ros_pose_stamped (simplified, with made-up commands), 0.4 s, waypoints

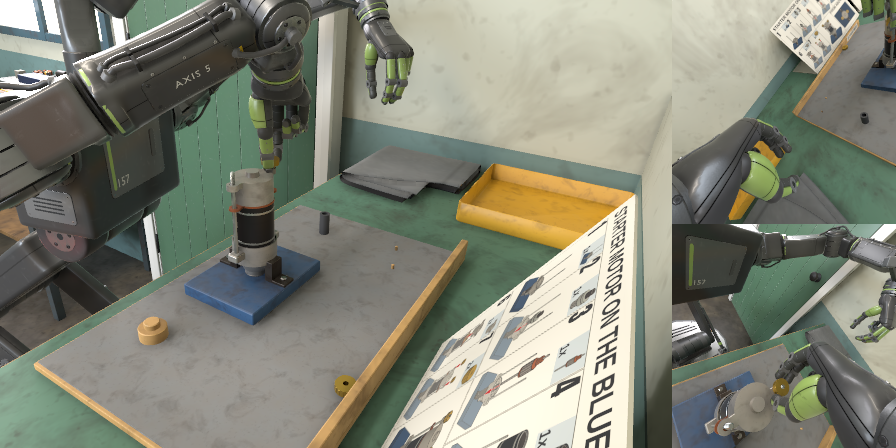R 433 -139 205, 0 0 -100, -29 96 0, 21, tips 15 30 125, 24 65 126, 6 67 125, -10 41 66, -22 39 60. L 529 211 239, 0 0 -100, -76 65 0, 33, tips 15 -23 125, 24 -70 125, 6 -71 125, -10 -40 66, -22 -39 59. Base. Camera 678 -728 427, -21 87 -46, 96 26 5
right_pose: {position: {x: 0.4331, y: -0.1393, z: 0.2045}, orientation: {x: -0.149, y: 0.989, z: -0.001, w: 0.000}}
right_gripper: {position: 0.0212}
right_thumb: {thumb_x: 0.0152, thumb_y: 0.0299, thumb_z: 0.1246}
right_index: {index_x: 0.0238, index_y: 0.0652, index_z: 0.1257}
right_middle: {middle_x: 0.0059, middle_y: 0.0671, middle_z: 0.1252}
right_ring: {ring_x: -0.0098, ring_y: 0.0407, ring_z: 0.0662}
right_little: {little_x: -0.0216, little_y: 0.0387, little_z: 0.0599}
left_pose: {position: {x: 0.5291, y: 0.2110, z: 0.2391}, orientation: {x: -0.418, y: 0.909, z: 0.002, w: 0.000}}
left_gripper: {position: 0.0325}
left_thumb: {thumb_x: 0.0151, thumb_y: -0.0230, thumb_z: 0.1245}
left_index: {index_x: 0.0238, index_y: -0.0701, index_z: 0.1253}
left_middle: {middle_x: 0.0064, middle_y: -0.0709, middle_z: 0.1254}
left_ring: {ring_x: -0.0098, ring_y: -0.0402, ring_z: 0.0658}
left_little: {little_x: -0.0216, little_y: -0.0393, little_z: 0.0593}
base: {forward: 0.0000, left: 0.0000, turn_left: 0.000}

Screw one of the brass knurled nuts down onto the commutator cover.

right_pose: {position: {x: 0.4314, y: -0.1395, z: 0.2052}, orientation: {x: 0.236, y: 0.972, z: 0.000, w: 0.003}}
right_gripper: {position: 0.0028}
right_thumb: {thumb_x: 0.0161, thumb_y: 0.0424, thumb_z: 0.1201}
right_index: {index_x: 0.0229, index_y: 0.0585, index_z: 0.1232}
right_middle: {middle_x: 0.0058, middle_y: 0.0605, middle_z: 0.1227}
right_ring: {ring_x: -0.0098, ring_y: 0.0407, ring_z: 0.0632}
right_little: {little_x: -0.0206, little_y: 0.0387, little_z: 0.0569}
left_pose: {position: {x: 0.5287, y: 0.2102, z: 0.2395}, orientation: {x: -0.418, y: 0.908, z: 0.002, w: 0.001}}
left_gripper: {position: 0.0323}
left_thumb: {thumb_x: 0.0152, thumb_y: -0.0231, thumb_z: 0.1245}
left_index: {index_x: 0.0236, index_y: -0.0704, index_z: 0.1253}
left_middle: {middle_x: 0.0064, middle_y: -0.0712, middle_z: 0.1257}
left_ring: {ring_x: -0.0098, ring_y: -0.0408, ring_z: 0.0649}
left_little: {little_x: -0.0212, little_y: -0.0394, little_z: 0.0585}
